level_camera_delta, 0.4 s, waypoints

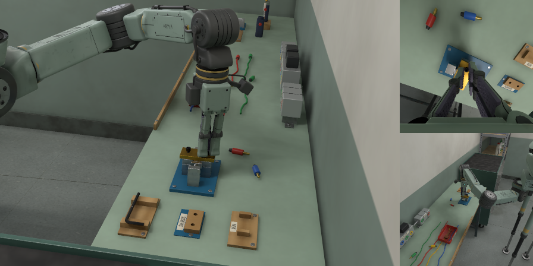R 43 469 898, 1 100 0, 29 0 -96, 9. Base. Camera 543, 3 44 90, 100 -6 0

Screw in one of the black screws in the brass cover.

R500500499500500500506 B500500500
